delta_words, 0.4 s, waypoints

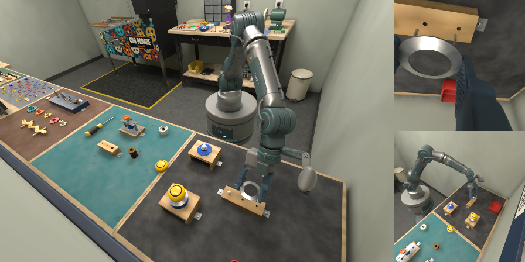R 147 554 273, -15 90 -42, 80 -14 -59, 66. Camera 651, -7 68 73, 100 10 0

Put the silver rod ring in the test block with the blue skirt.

R left 60 up 64 away 92 ccw 1 close 9
